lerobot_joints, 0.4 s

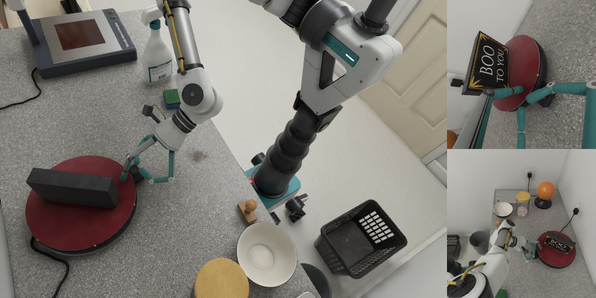R joints 116 25 -124 112 -138 63 107, 663 -58 56, 79 2 -61, -61 -1 -79, 10, tips 0 -1 200, 14 8 146, -14 8 146. Torso joints 343. Camera 715 313 735, -40 -39 -83, -83 54 14
{"j1.pos": 116.1, "j2.pos": 25.3, "j3.pos": -124.1, "j4.pos": 112.4, "j5.pos": -137.8, "j6.pos": 62.6, "j7.pos": 106.8, "grip.pos": 5, "thumb_x.pos": 0.0, "thumb_y.pos": -1.4, "thumb_z.pos": 200.1, "index_x.pos": 13.9, "index_y.pos": 8.4, "index_z.pos": 146.0, "middle_x.pos": -13.8, "middle_y.pos": 7.8, "middle_z.pos": 146.0, "t1.pos": 343.4}

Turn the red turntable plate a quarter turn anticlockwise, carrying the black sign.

{"j1.pos": 117.2, "j2.pos": 33.1, "j3.pos": -127.1, "j4.pos": 113.0, "j5.pos": -140.0, "j6.pos": 56.0, "j7.pos": 101.6, "grip.pos": 7, "thumb_x.pos": 0.0, "thumb_y.pos": 5.8, "thumb_z.pos": 198.4, "index_x.pos": 14.0, "index_y.pos": 8.4, "index_z.pos": 146.0, "middle_x.pos": -14.2, "middle_y.pos": 7.9, "middle_z.pos": 146.2, "t1.pos": 343.0}
